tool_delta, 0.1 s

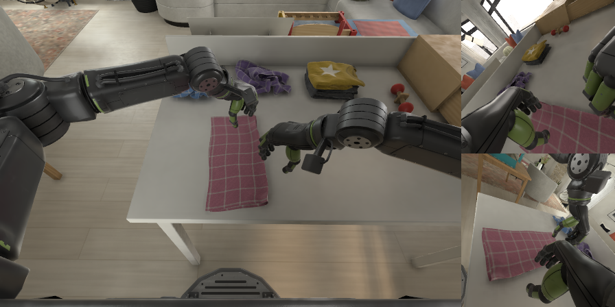R 111 442 296, -4 100 -1, -74 -2 67, 46, tips 15 16 124, 21 77 125, 4 77 125, -13 77 121, -28 79 110. L 34 435 441, 4 100 -1, -66 2 -75, 45, tips 15 -16 124, 21 -77 125, 4 -77 125, -13 -77 121, -27 -79 109. Base. Head 0 54. Camera 1376, 0 81 59, 100 0 0

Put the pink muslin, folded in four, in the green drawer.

R489521502499502516499t500500500i500500500m501501500r500500500l500500500 L494538502500502485501t500500500i500500500m500500500r500500500l500500500 B500500500
